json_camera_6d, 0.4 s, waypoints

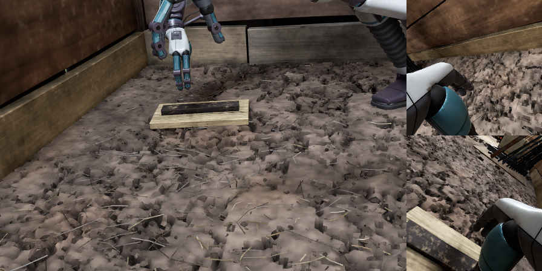R -57 -185 1565, 13 92 36, -4 37 -93, 85, tips 21 8 153, 29 114 155, 5 113 154. L -29 -195 988, 9 91 40, 86 -27 43, 119, tips 21 14 152, 30 -130 154, 6 -130 154. Camera 584, -9 -91 -40
{"right": {"position": [-0.057, -0.185, 1.565], "rotation": [0.991, -0.106, -0.088, -0.043, 0.370, -0.928], "gripper": 0.085, "thumb": [0.021, 0.008, 0.153], "index": [0.029, 0.114, 0.155], "middle": [0.005, 0.113, 0.154]}, "left": {"position": [-0.029, -0.195, 0.988], "rotation": [-0.502, -0.303, 0.810, 0.860, -0.274, 0.430], "gripper": 0.119, "thumb": [0.021, 0.014, 0.152], "index": [0.030, -0.130, 0.154], "middle": [0.006, -0.130, 0.154]}}

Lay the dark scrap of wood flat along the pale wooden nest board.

{"right": {"position": [-0.058, -0.198, 1.559], "rotation": [0.990, -0.103, -0.099, -0.055, 0.366, -0.929], "gripper": 0.081, "thumb": [0.021, 0.007, 0.154], "index": [0.029, 0.108, 0.155], "middle": [0.005, 0.109, 0.154]}, "left": {"position": [-0.029, -0.196, 0.988], "rotation": [-0.502, -0.303, 0.810, 0.860, -0.274, 0.430], "gripper": 0.119, "thumb": [0.021, 0.014, 0.152], "index": [0.030, -0.130, 0.154], "middle": [0.006, -0.130, 0.154]}}
